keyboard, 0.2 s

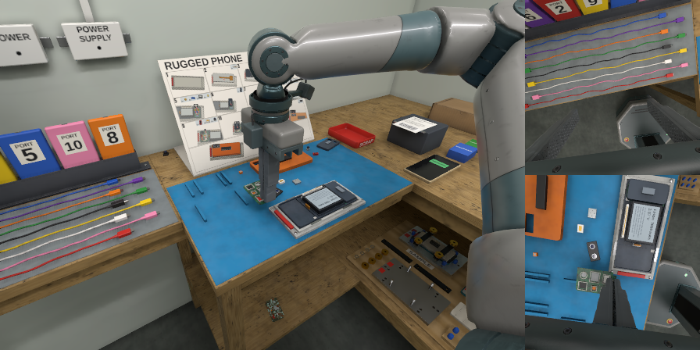R 12 326 410, -1 100 1, 53 1 -85, 2. L -454 157 236, 0 100 0, 88 0 47, 128. Base. Head -28 34. Camera 384, 0 56 83, 100 0 0

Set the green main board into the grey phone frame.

R> d37 f6 s15 x2
